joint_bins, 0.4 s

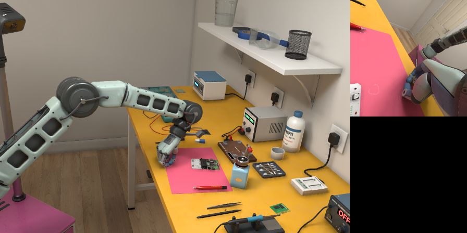R joints -66 46 -11 66 -3 104 163, 619 490 0, 0 1 -100, -28 -96 -1, 0, tips 14 31 91, 16 45 92, 5 37 62, -8 34 56, -18 33 50. Camera 1145 -480 702, -42 81 -41, 87 49 6

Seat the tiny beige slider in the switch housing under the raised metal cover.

128 128 128 128 128 128 128 2 129 130 127 129 126 127 128 128 124 128 128 125 128 128 126
